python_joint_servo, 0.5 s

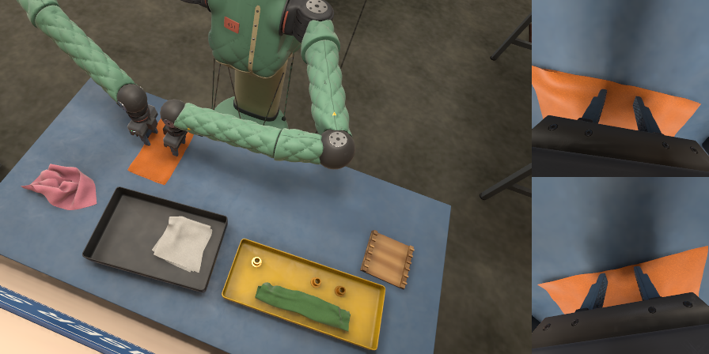R joints 113 47 -122 125 -85 65 161, 623 -171 21, 0 7 -100, -100 -2 0, 48. L joints 91 27 -96 116 88 -80 0, 623 -57 22, 0 -9 -100, 100 1 0, 48. Torso joints 546. Base. Camera 1150 373 1089, -45 -8 -89, -35 93 9
right.servo_j([1.969, 0.826, -2.131, 2.180, -1.477, 1.143, 2.808])
right.gripper.move(0.048)
left.servo_j([1.593, 0.478, -1.676, 2.033, 1.536, -1.390, 0.000])
left.gripper.move(0.048)
torso.move(0.546)
base.move(0.000, 0.000, 0.000)

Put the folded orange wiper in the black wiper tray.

right.servo_j([1.963, 0.825, -2.133, 2.179, -1.484, 1.139, 2.810])
left.servo_j([1.588, 0.476, -1.679, 2.032, 1.528, -1.386, 0.001])
